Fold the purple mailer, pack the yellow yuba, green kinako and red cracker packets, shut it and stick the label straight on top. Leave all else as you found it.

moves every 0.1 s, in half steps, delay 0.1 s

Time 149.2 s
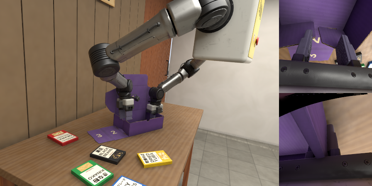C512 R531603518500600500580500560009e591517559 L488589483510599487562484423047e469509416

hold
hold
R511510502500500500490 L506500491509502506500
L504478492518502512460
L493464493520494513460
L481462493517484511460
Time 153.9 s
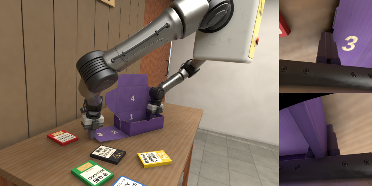C512 R532603519500600500580500560009e591517560 L448605456489599513583502556000e471516383

L513470508517482489512
R503510498 L519450514511488473500
L528430520506498465525
L538426528505506461500
L545432532505510461538
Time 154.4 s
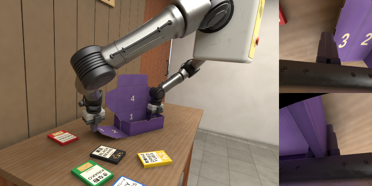C512 R532603519500600500580500560009e591517560 L452592459502597524576483563003e468510376

L551444538505512461500
L556452542505512461533
L558462541509510463500
L558470541514508467527e502508518
L557482539512504478500
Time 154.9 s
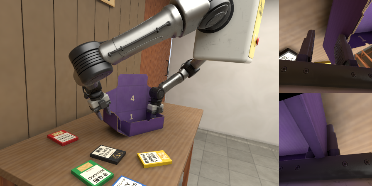C512 R532603519500600500580500560009e591517560 L464580468533590527572457555044e467510381

L558490541506500491525
L560500544
L559512542
L555526540
L548538533500500500492
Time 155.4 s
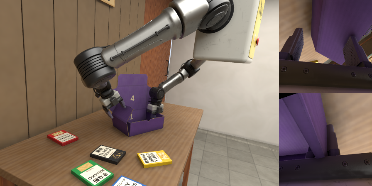C512 R532603519500600500580500560009e591517560 L480579480542585532568447551078e469515389

L534542523
L524542515500500500484
L518540509498502501500
L517536511496502505472
L511536505490500514500
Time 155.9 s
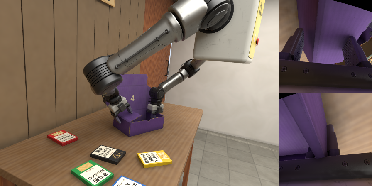C512 R532603519500600500580500560009e591517560 L488589486542585532568447551067e474520395

L507538500483500521474e500496533
L510538501479502526500
L511534502480500528500
L511532502480500528500
L505530497479502526500
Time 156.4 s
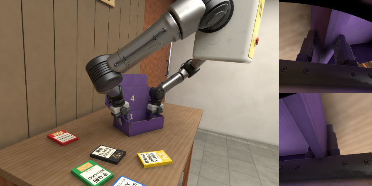C512 R532603519501600500580499560009e591517560 L486596485521596516577474558039e473518403

L499526491478500529500
L491522487477500530490
L482514483476500533500
L480512484477500530500
L488508489486500519500
